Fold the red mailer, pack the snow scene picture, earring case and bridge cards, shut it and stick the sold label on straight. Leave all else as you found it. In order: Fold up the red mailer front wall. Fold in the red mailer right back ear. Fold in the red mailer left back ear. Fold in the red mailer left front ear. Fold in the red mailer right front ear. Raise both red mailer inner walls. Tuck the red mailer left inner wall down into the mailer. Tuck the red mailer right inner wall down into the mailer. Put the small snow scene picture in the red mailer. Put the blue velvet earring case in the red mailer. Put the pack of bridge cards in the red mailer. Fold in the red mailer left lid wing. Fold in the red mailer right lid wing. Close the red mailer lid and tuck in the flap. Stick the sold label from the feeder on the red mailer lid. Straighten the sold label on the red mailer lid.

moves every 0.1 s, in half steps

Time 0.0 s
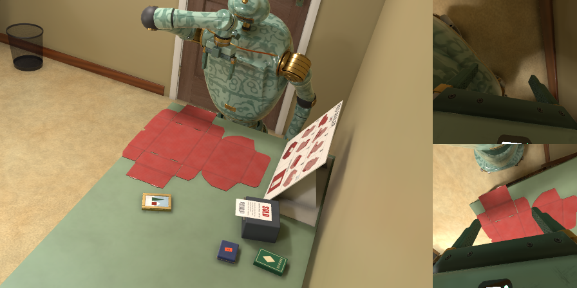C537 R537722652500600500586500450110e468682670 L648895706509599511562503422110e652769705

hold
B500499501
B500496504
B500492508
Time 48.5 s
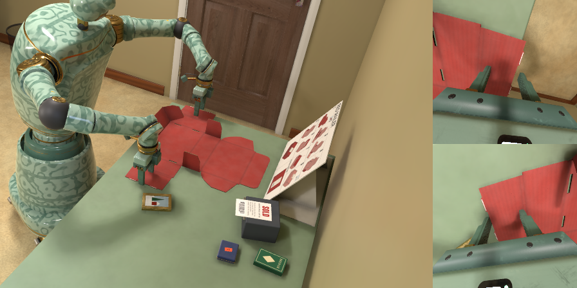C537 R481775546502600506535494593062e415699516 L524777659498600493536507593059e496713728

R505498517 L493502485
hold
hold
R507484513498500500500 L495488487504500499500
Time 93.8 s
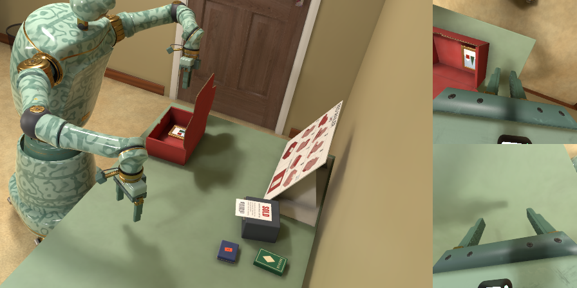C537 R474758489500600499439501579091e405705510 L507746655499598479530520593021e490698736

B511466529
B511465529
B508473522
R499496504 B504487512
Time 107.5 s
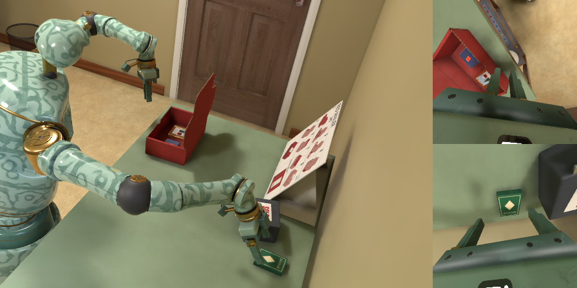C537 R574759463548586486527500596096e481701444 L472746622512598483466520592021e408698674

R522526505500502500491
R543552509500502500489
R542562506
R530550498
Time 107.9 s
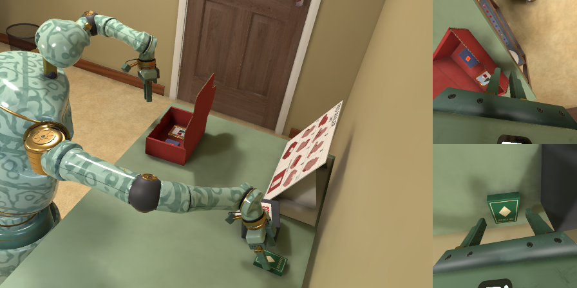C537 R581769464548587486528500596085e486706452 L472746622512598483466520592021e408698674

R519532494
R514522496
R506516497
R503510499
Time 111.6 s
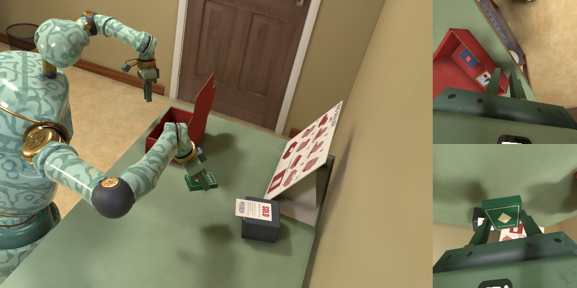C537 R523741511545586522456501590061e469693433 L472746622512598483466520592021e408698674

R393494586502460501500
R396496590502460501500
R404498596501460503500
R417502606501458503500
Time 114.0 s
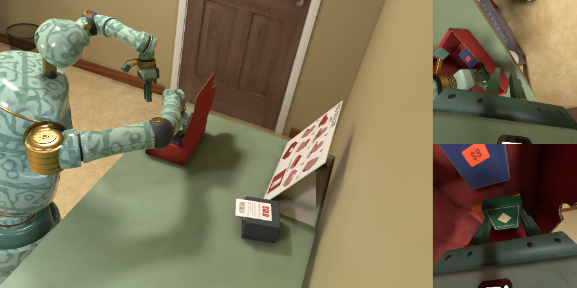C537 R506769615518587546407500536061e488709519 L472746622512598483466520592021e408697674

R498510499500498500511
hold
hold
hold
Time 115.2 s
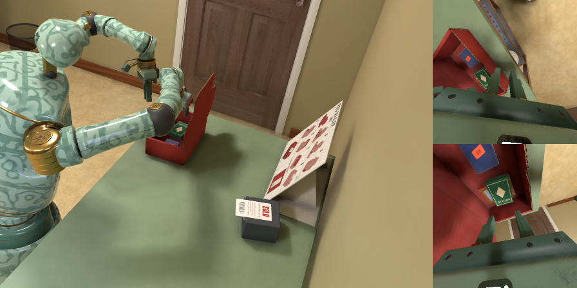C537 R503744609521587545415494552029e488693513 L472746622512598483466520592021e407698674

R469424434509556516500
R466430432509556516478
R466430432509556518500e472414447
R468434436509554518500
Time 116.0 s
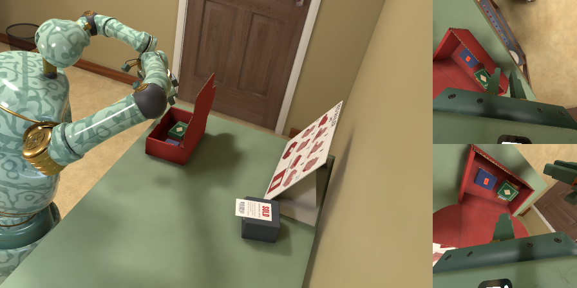C537 R494726592530587539453478585000e481669498 L472746622512598483466520592021e408698674

hold
hold
R498500499
hold
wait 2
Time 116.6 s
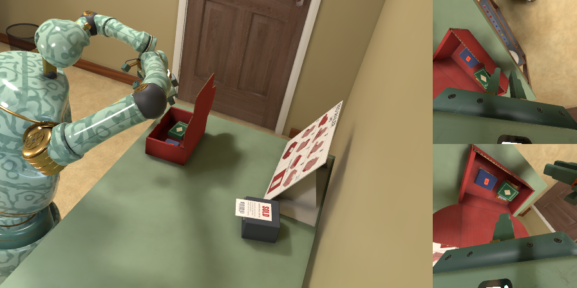C537 R494726591530587539453478585000e481669498 L472746622512598483466520592021e408698674

B501504497
B505515486
B510528474
B512535467
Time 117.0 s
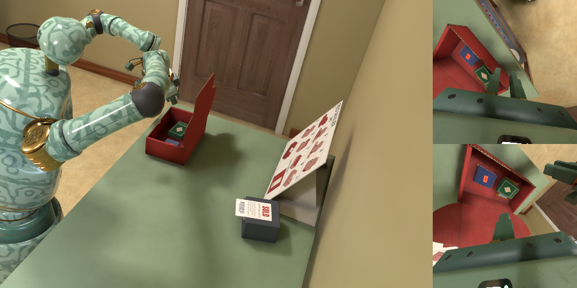C537 R497726593532587537457478588000e480669500 L476746624511598482470520593021e413698679

B511532469
B507520480
B503510490
B501512490
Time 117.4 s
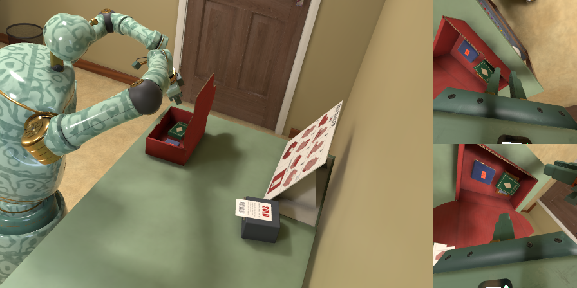C537 R500726594534587536462478590000e478669503 L481746626510598482475520595021e422698685

B501522481
B503533470
B504542461
B504550454
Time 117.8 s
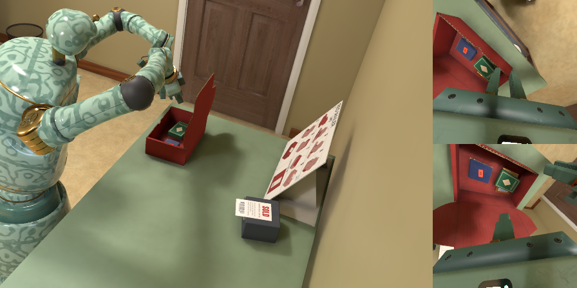C537 R502726596537587532471478593000e472669507 L486746630508598481484520597021e431698693

B505556448
B506561444
B506563443
B506562444
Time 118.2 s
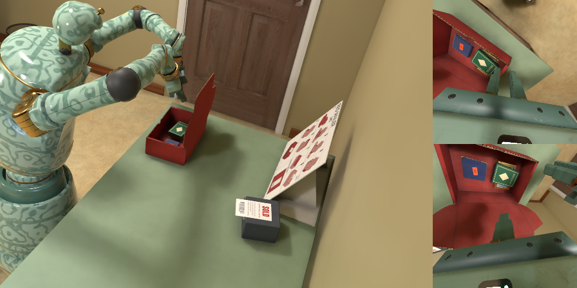C537 R505726600542587526486478597000e461669516 L495746636505598480500520598021e451698706

B506558447
B505552452
B504545459
B503536468
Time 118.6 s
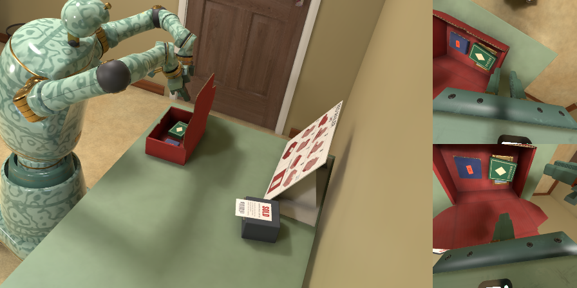C537 R509726602545587520499478598000e454669525 L504746639502598479513520597021e470698715

B502525477
B501513488
B499509492
B497515487
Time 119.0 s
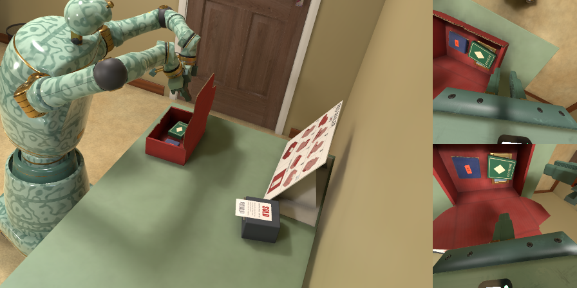C537 R509726601546587518503478598000e451669528 L506746639501598479517520596021e477698717

B494526477
B493533470
B494531470
B496523478
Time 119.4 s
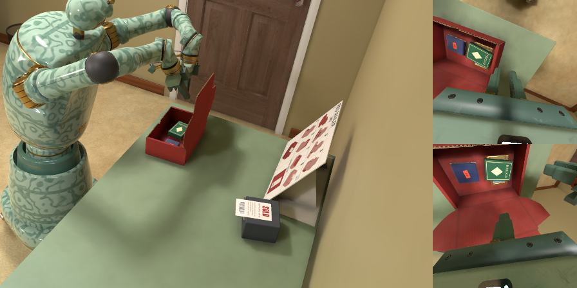C537 R508726604547587514511478597000e444669534 L507746641500598479525520595021e485698721

hold
hold
hold
hold
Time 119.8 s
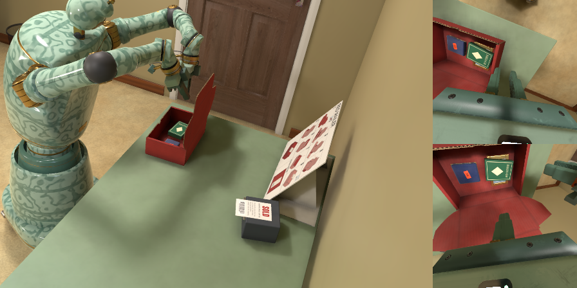C537 R508726604547587514512478597000e443669536 L508746641499598479526520594021e486698722

hold
hold
hold
R498496500 L498498500
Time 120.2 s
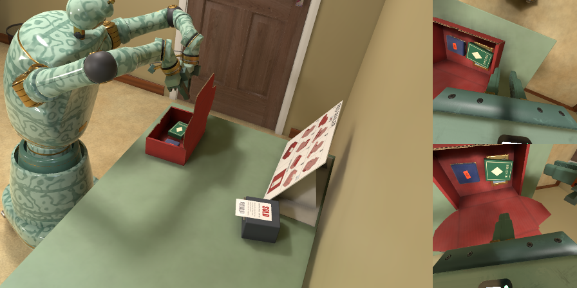C537 R508726604547587514512478597000e443669536 L508746641500598479526520594021e486698722

R498488500e498496498 L498488500e498492500
R496472501e496488499 L496472501e494480499
R494458501500500498500e492476501 L496458501500500498500e490466499
R494446501e490470503 L496448501e488460498
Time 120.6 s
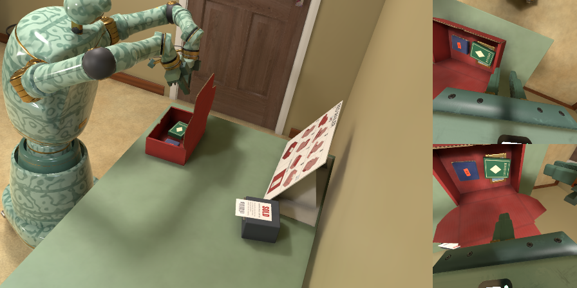C537 R508720604548587514512478597000e442666536 L508740641500598479526520594021e485693722

R498444500e491468505 L498444500e487454496
R500448500e491466505 L500446500e487452496
R498454500e491466507 L498454500e488454498
R498458500e491468507 L498458500e488458498
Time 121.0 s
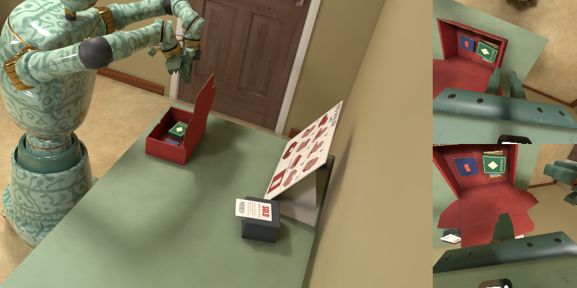C537 R507709604548587514511478597000e440659537 L507729641500598479526520594021e482684721

R500458500e491470507 L500456500e487458496
R500460500e493470505 L500456500e489460495
R500458498e493470505 L498456500e489458495
R500456500e493470505 L500458500e489456495
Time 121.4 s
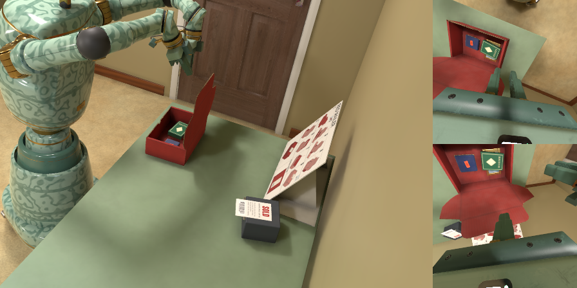C537 R508699604548587514511478597000e438652538 L507719641500598479526520594021e480675720

R500460500e495472507 L500460500e491458495
R500470500e497480505 L502468500e491466495
R502480498500500502500e500488502 L500480500e493476497
R500492498e502500500 L500492500500500502500
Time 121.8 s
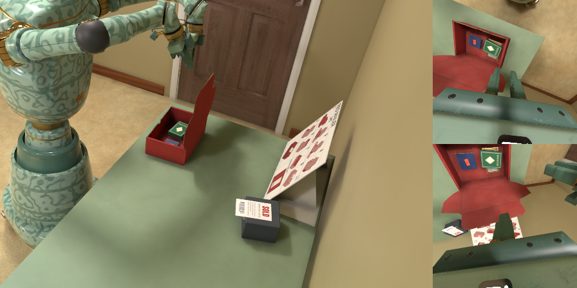C537 R508693604547587514511478597000e437648539 L508714641500598479526520594021e478667719

L500500500
R502502500 L500502500500500500500
hold
hold
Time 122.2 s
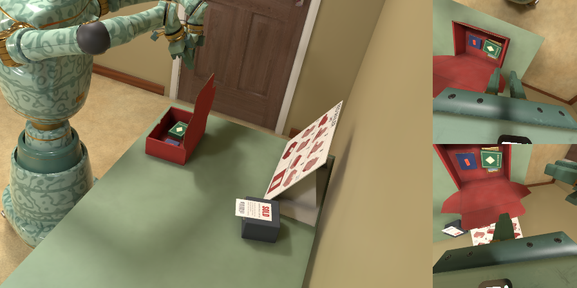C537 R508694604547587514512478597000e437649539 L508714641499598479526520594021e479668719

R495496505 L516500498495524493506
R497498507 L534504495488548486512
R501498506500500498500 L542508494486558484500
R509498507499500496500 L542506496486560484506
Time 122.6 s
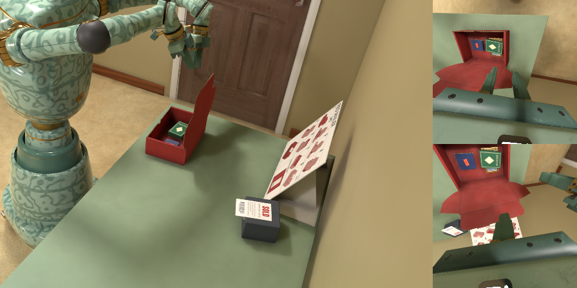C537 R508694605548587514512478597000e438648540 L514715641500596473552523582033e479672719

R548496511500498488500 L540506496485560482500
R593494517499494480500 L538506497485560482506
R618494520498492474500 L540508496487560482500
R614498518498492474500 L540508494487560482507
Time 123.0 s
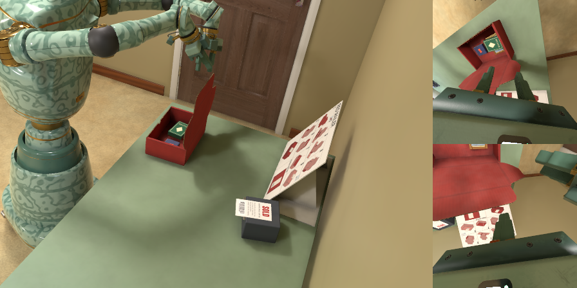C537 R528693609559580516504477597000e443654547 L523717640497593462587521544052e480679717

R574514508499496482500 L538506495485558482500
R530534500 L536506495485558482506
R506556497 L536506497485558482500
R500566500 L538506495485560482506
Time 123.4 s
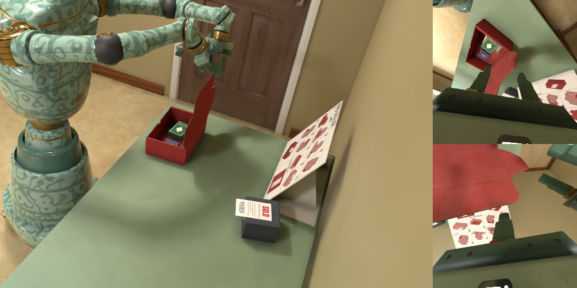C537 R534702609562576517502477597000e446662552 L531719639490589455599512501064e483684711

R500546500500500498500 L538508497487560482500
R498516500 L534508497488554484500
L518504499492534489500
hold
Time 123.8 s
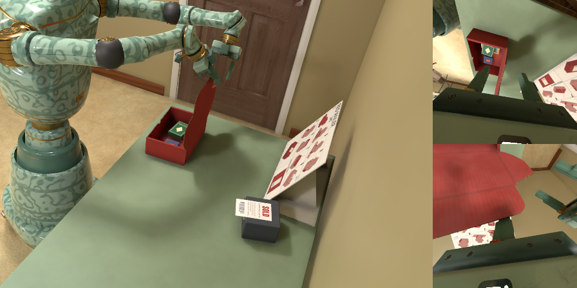C537 R535706609563576516502477597000e447665551 L537721638482586453595503469064e485686701

hold
hold
L500498500
hold
L497508492
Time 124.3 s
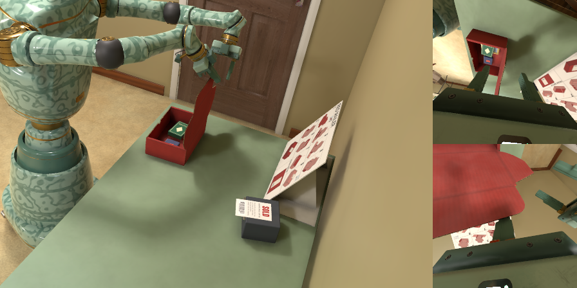C537 R535706609563576516502477597000e447665551 L537721638483587453595502469064e485686701

L493530481
L492548473
L492554471
L493540477
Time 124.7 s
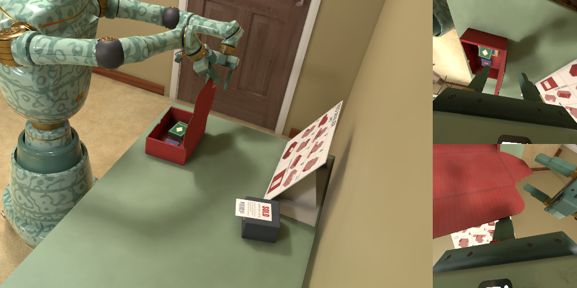C537 R535706609563576516502477597000e447665551 L536731633483587453595502469064e485691699

L496520488
hold
hold
L498498500500500500476
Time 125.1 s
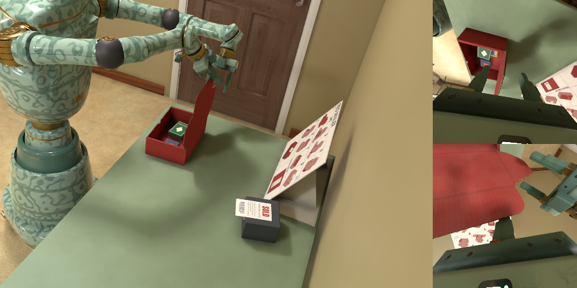C537 R535706609563576516502477597000e447665551 L536732632483587453595502469064e485692698

hold
hold
hold
L498498500500500500460
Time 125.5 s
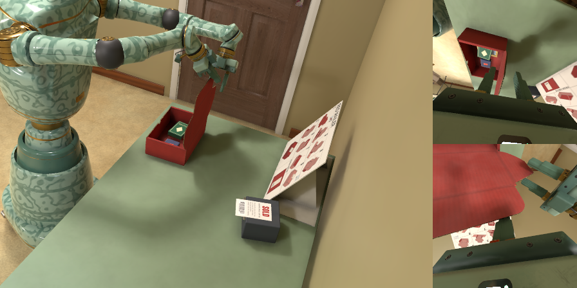C537 R535706609563576516502477597000e447665551 L535732632483587453595502469040e485692698

hold
hold
hold
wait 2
R477496507498496500500e495484491
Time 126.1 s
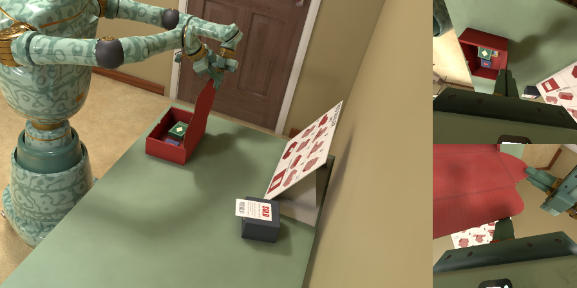C537 R535706609563576516502477597000e447665551 L535732632483587453595502469002e485692698

R452494517496492499500
R438502521493490497500 L500498500500500498500
R436516521492490499500
R442532520492488503500
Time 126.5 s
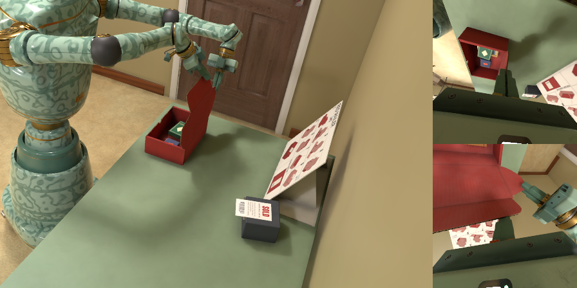C537 R524707613563576517496482598000e444661546 L535732632484587453595500468002e485693698

R450544517493486507500
R463554511495482511500
R477560507498480514500
R492562503499478518500
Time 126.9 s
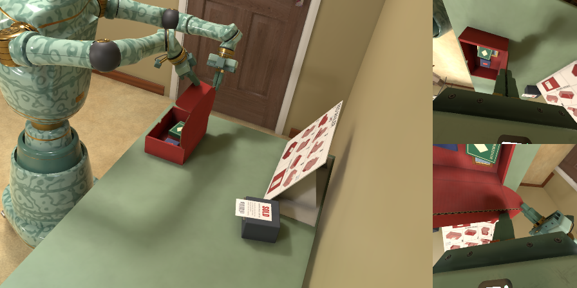C537 R516717615557579521485485598000e445665544 L535732632484587453595501468002e485693698

R504558499499478520500
R508546497500484516500
R509534495499490508500
R506520497
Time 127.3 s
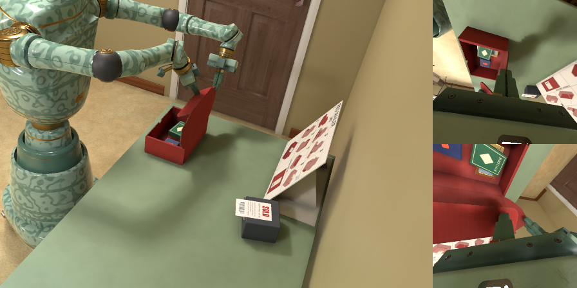C537 R518725615546584527475483595000e446672545 L535732632484587453595501468002e485693698

R502512498498498502500
hold
hold
R492468483496496501500
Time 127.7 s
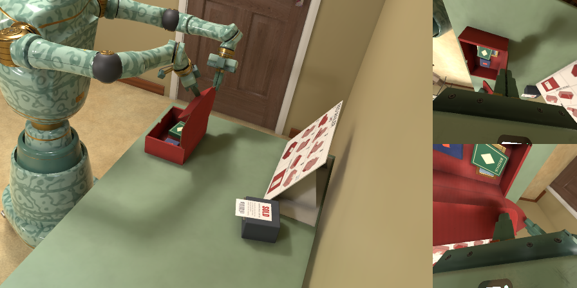C537 R518726614546585527474483595000e446673545 L535732632484587453595501469002e485693698

R487432464494490499500e481454466
R495416436491482495500 L498498502
R503428421487476494510
R498450413489474495508
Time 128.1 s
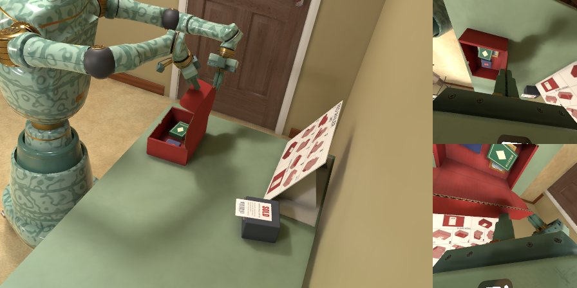C537 R517712603545585527462491592000e441665536 L535732632483587453595501469002e485692698

R486468413492474497515
R470484405492470499500
R461490394492466499510
R456494389492464499500
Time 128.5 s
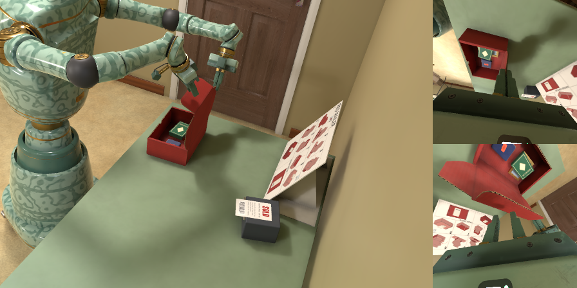C537 R512707583541586532443497582024e433667521 L536732632483587453595501469002e485692698

R456496391492464499509
R464500406494466499500
R477508424496468501516
R494522440498464502500
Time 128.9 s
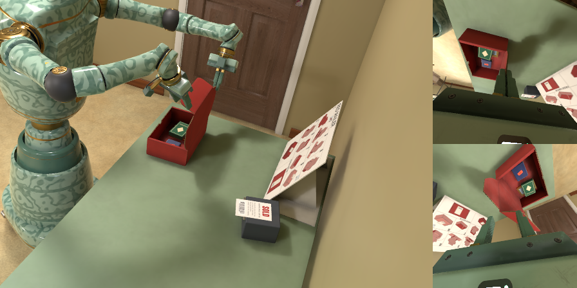C537 R504708564534587537425501566049e423672510 L535732632483587453595501469002e485692698

R507538449501458504521
R519552449503452504500
R522556453503450504500
R514538470501466504500
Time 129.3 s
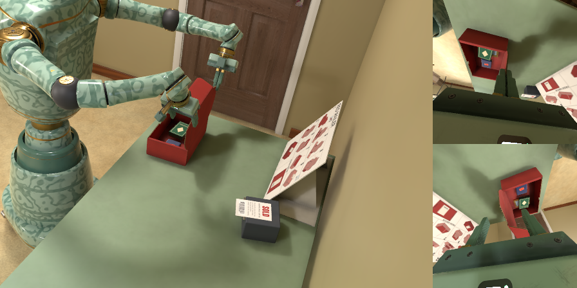C537 R508717553517586547407499537070e427680514 L535732632483587453595501469002e485692698

hold
hold
R498498500500500498500
hold
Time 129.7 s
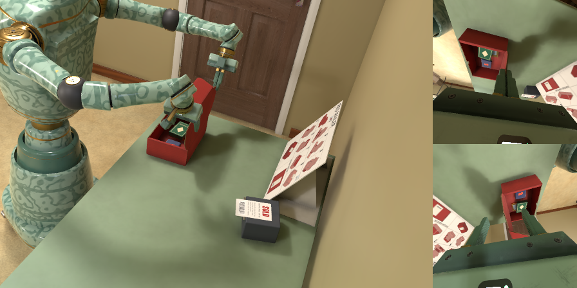C537 R509719552514587548405498531070e429681516 L535732632483587453595501469002e485692698

hold
R504520512500502500496
R509542523500500500492
R512554529498500500500
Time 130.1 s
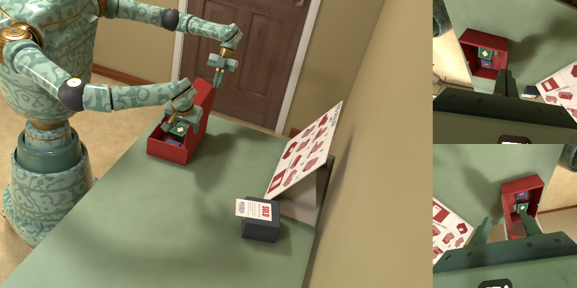C537 R509722553514586548405498531062e430683517 L535732632483587453595501469002e485692698

R512548527e512518516
R505530518e507508509
hold
R498500500
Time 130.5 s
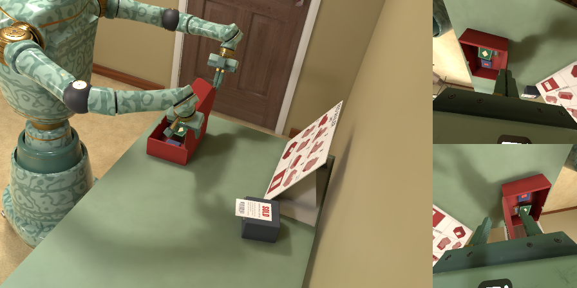C537 R512730557514587548405498531062e432685520 L536732632483587453595501469002e485692698

R498498498500500500478
hold
hold
hold
